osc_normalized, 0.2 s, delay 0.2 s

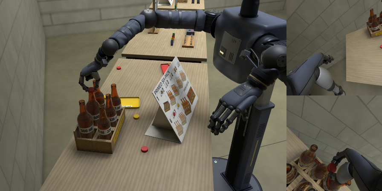R 730 -169 262, 0 0 -100, 95 -32 0, 25, tips 15 27 124, 23 68 125, 6 67 125, -10 43 56, -22 42 51. L 404 412 400, 0 0 -100, -100 0 0, 96, tips 15 12 123, 21 -106 124, 4 -106 125, -13 -107 122, -28 -104 102. Base. Camera 848 918 903, -27 -79 -54, -94 34 -2

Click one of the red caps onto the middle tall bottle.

[0.034, 0.011, -0.032, 0.000, 0.000, 0.000, 0.79, 0.000, 0.000, 0.000, 0.000, 0.000, 0.000, 0.000, 0.000, 0.000, 0.000, 0.000, 0.000, 0.000, 0.000, 0.000, 0.000, 0.000, 0.000, 0.000, 0.000, 0.000, -1.00, 0.000, 0.000, 0.000, 0.000, 0.000, 0.000, 0.000, 0.000, 0.000, 0.000, 0.000, 0.000, 0.000, 0.000, 0.000, 0.000, 0.000, 0.000]
